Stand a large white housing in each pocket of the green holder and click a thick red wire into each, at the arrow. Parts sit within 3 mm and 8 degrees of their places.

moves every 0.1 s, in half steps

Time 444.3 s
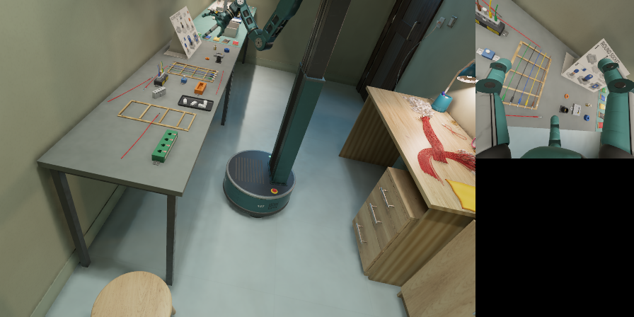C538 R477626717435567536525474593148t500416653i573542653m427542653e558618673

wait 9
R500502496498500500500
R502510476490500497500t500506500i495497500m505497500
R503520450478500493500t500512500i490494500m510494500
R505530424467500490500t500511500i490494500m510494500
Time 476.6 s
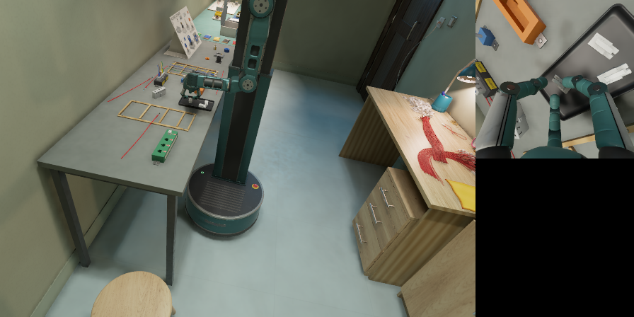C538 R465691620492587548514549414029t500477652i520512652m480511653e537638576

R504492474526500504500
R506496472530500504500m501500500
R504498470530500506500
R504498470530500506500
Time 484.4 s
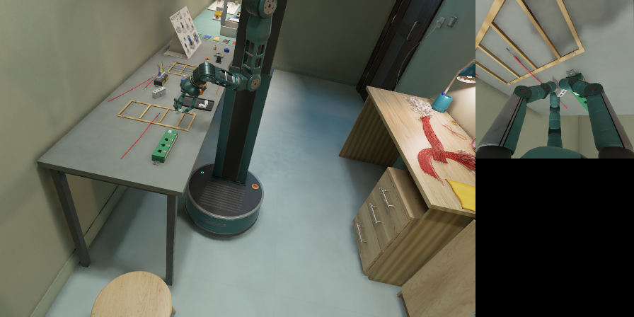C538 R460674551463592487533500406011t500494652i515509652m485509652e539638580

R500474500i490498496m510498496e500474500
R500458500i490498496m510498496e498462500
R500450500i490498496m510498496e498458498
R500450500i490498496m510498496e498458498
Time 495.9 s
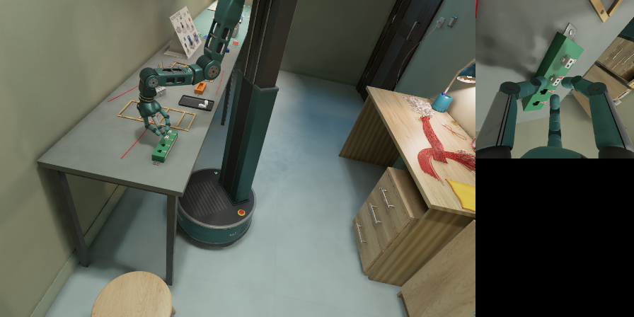C538 R447685513549587491586450489029t500476653i519511652m480511652e488621555

R488464501t500502499
R492474501
R496486500
hold
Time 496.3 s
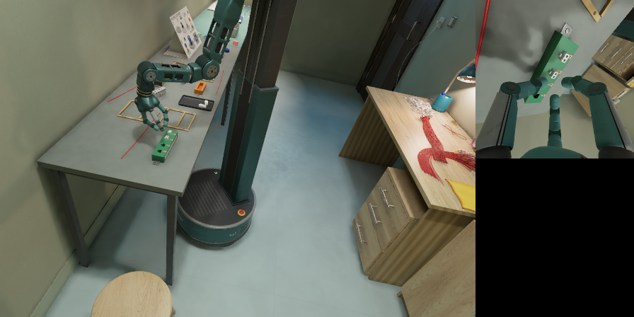C538 R445678513549587491586450489028t500478652i519511652m480511652e487621554

hold
R508502527504508500500
R518504555508516501500
R529506586512526501500
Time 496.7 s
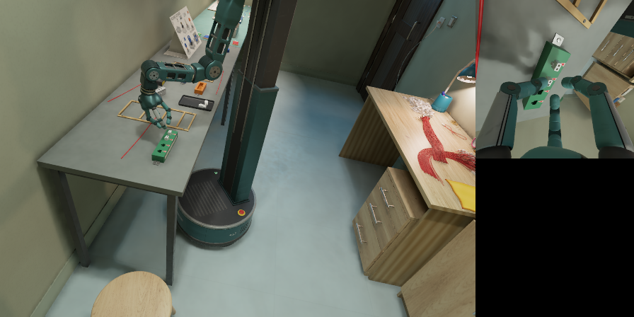C538 R448679521548587490585451480028t500478652i519511652m480511652e490622557

R533506604514532501500
R537506613516534501500
R537506611518532501500
R537508611518532501500
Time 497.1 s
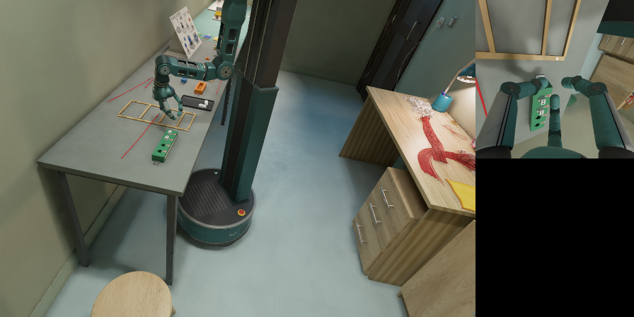C538 R456680546544589489577456454028t500478652i519511652m480511652e504624566

R535508610518534503500
R535508612518534503500
R537506613518532501500
R537506613518532501500
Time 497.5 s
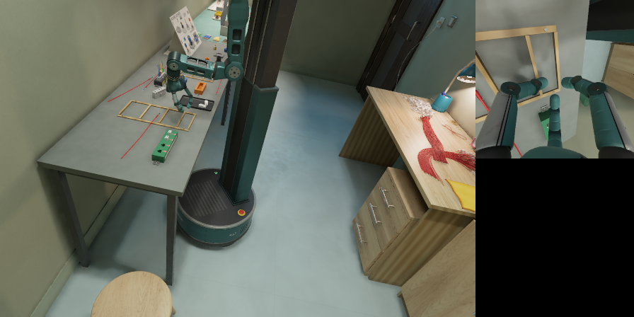C538 R464682570540591488562464431028t500478652i519511652m480511652e517623568

R535508612518532501500
R535508612518534501500
R535508612518534501500
R535508614518532501500
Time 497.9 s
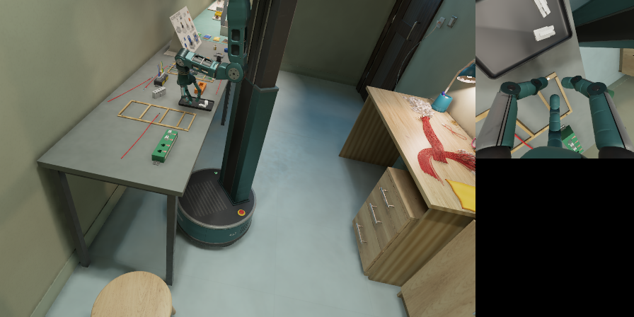C538 R472683594536593489542473413028t500478652i519511652m480511652e520622562

R535506610518530501500
R528504590516526501500
R520504567512518501500
R508502537508508501500
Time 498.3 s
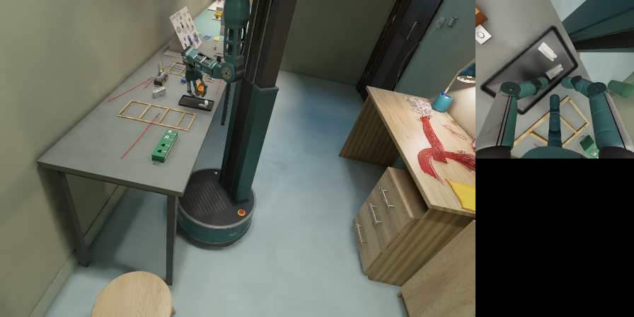C538 R477684611533594491526482405028t500478652i519511652m480511652e515623560

R501500512
hold
hold
R506510498
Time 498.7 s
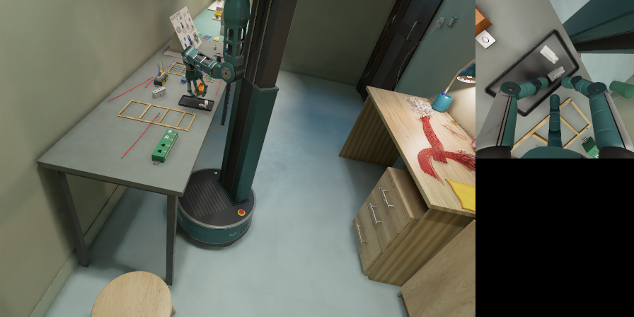C538 R477684612533594492527483405028t500478652i519511652m480511652e515623560

R512520497
R518528493500502500500
R520534493
R516532495
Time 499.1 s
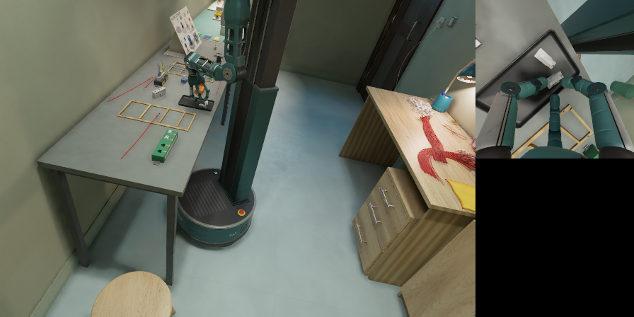C538 R481691611533594492526483405028t500478652i519511652m480511652e517622558

R508524497
R504520498
R502516500
R500514500
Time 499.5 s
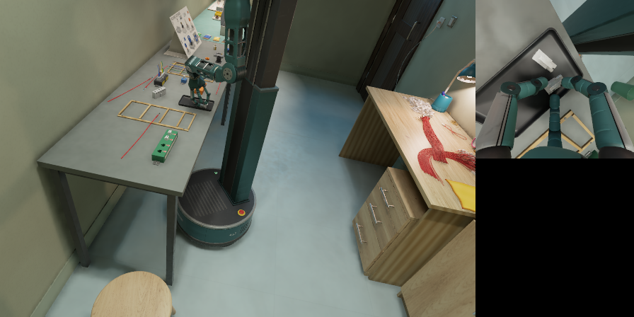C538 R482695610533594492526483405028t500478652i519511652m480511652e517622557

R500512500
R500508500
hold
hold
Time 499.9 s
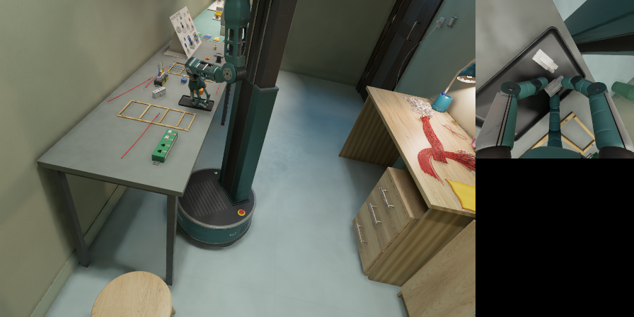C538 R482696610533594492526483405028t500478652i519511652m481511652e517622558

Rt500502500i498499500m502499500
Rt500505500i496498500m504498500
hold
Rt500505500i496497500m504498500
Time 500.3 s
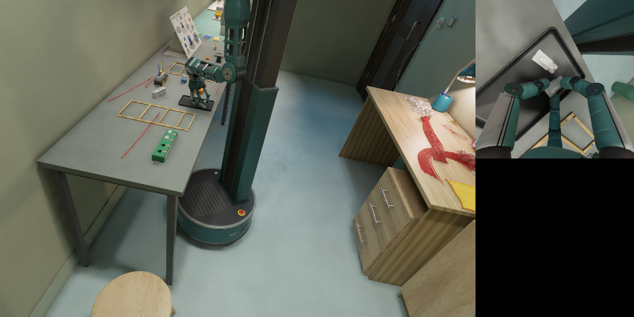C538 R482696610533594492526483405022t500482652i517510653m483510652e517622558

Rt500499500i495497500m499500500
Rt500499500
R500502500i494496499
Ri493496499
hold
Ri493496499
Ri492495498
hold
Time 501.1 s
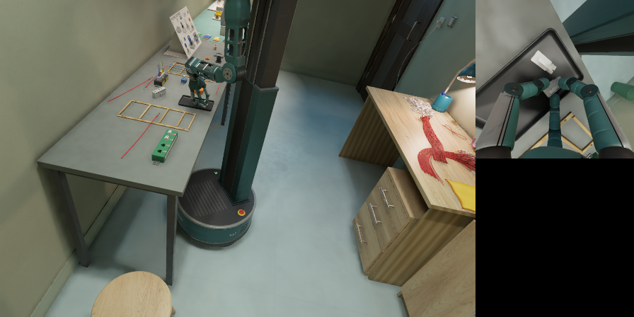C538 R483696610534594492526483405020t500481653i513508655m482510652e517622558

Ri491495498
hold
Ri492495498
Rt500503499i492496496m504498499
Rt500507497i488493493m508496496
